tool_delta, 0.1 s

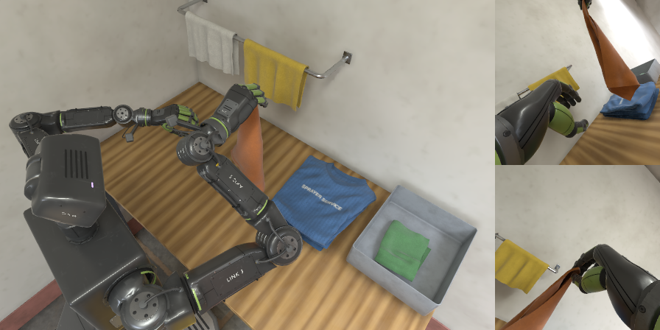R 9 545 668, 49 57 66, 34 -82 46, 0, tips 17 44 122, 21 60 125, 4 58 125, -12 54 121, -27 55 109. L -200 820 853, 72 69 3, -69 72 -4, 39, tips 15 -20 124, 21 -74 125, 4 -74 125, -12 -74 122, -28 -76 109. Base. Camera 1924, 0 76 65, 100 0 0

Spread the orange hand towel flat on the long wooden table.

R499500500500500500500t501512495i499489496m500496498r500500500l500500500 L500500500500500500501t500500500m500500500r500501500l500500500 B484536548
